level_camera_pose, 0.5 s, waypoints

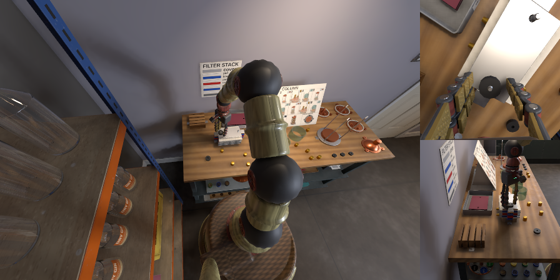R 76 811 612, 0 100 -1, 65 -1 -76, 52. Base. Camera 927, 0 83 55, 100 0 0
R519703403500600499565499424052 B500500500

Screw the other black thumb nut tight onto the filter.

R518695400500600499570499428052
